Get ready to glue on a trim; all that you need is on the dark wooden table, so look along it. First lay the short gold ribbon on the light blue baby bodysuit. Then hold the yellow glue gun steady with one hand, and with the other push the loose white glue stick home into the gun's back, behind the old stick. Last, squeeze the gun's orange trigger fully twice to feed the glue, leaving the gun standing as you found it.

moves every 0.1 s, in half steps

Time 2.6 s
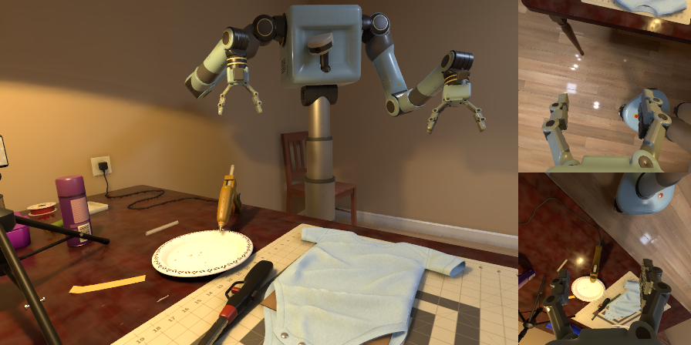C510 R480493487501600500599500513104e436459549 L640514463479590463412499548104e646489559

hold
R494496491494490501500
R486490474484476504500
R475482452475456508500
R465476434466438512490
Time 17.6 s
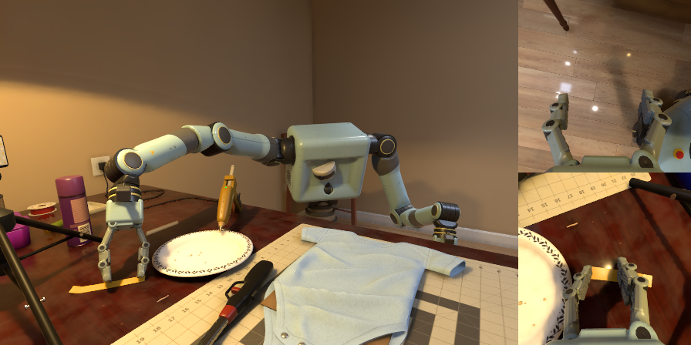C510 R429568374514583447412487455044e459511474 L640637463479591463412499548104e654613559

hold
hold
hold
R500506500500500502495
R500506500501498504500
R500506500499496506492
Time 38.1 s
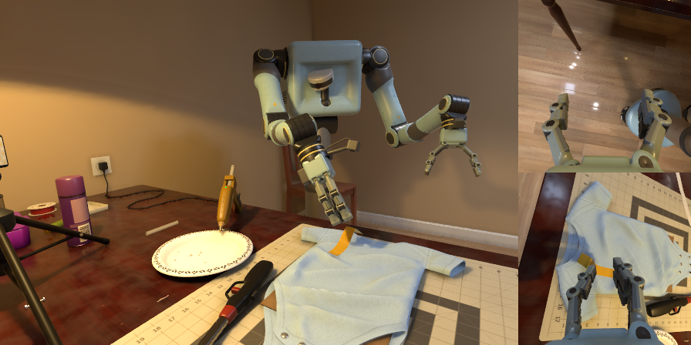C510 R539550398532582454458469415030e511504503 L640547463479591463412499548104e646522559

R439416530501484512503
R409430533502476518500
R393452535505470521505
R382466533506464525500
R380476533506462525504
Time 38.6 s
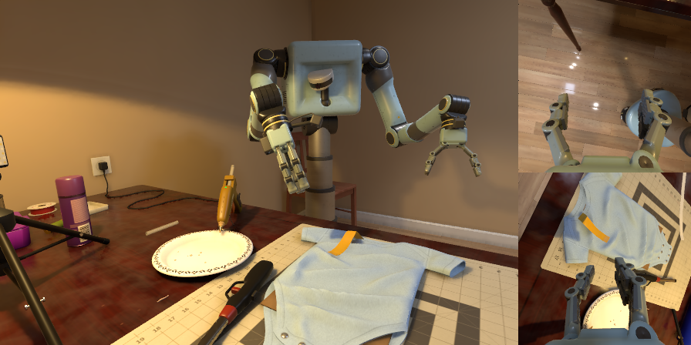C510 R514536407527589463486465407038e496505505 L640547463479591463412499548104e646522559

R377482534506462525500
R375488537508462525503
R375492537507462523500
R377496538507462523503
R378502540507464521500
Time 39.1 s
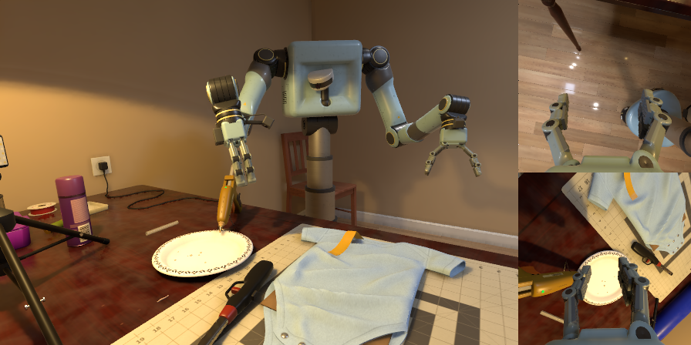C510 R483534416518595475525471407046e476501506 L640547463479591463412499548104e646522559

R381506544507464521504
R384516551508464519500
R389524554510466516503
R392532559511468514500
R397538560511468512500
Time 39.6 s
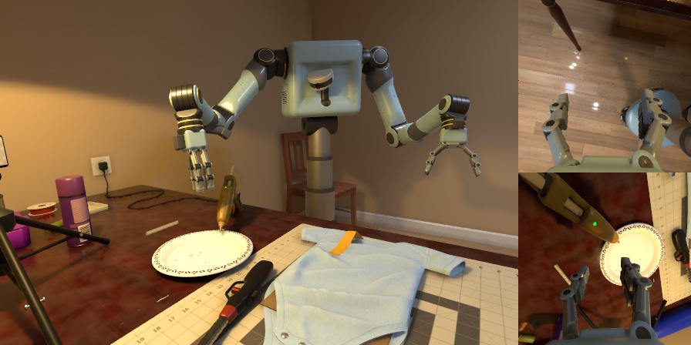C510 R453540430510599487555484418053e459497514 L640547463479591463412499548104e646522559

R400544566511468512500
R404546567511468512500
R412546565510470510500
R422544561508474508500
R439534549508480506500
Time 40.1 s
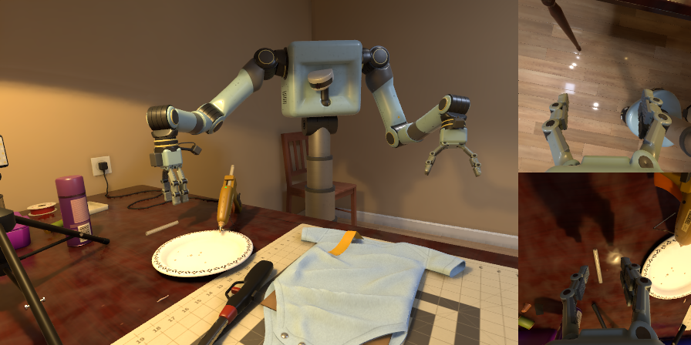C510 R432551444504600496575495434053e447494524 L640547463479591463412499548104e646522559

R459522534505486505500
R479510517503492503500
hold
R500498500
hold
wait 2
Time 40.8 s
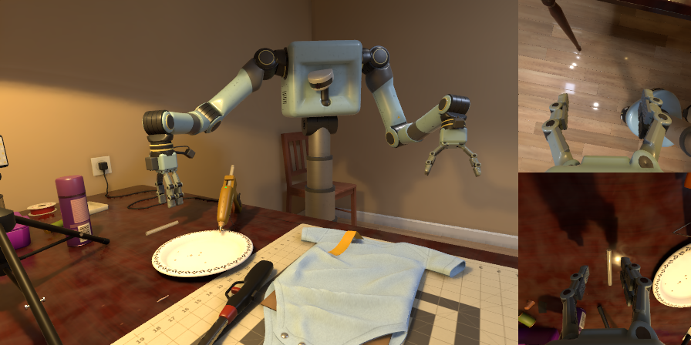C510 R427554449501600499579498439053e445494527 L640547463479591463412499548104e646522559

R500512492500500500493
R498524484500498500483
R497532478
R495532479500500500486
R496534482
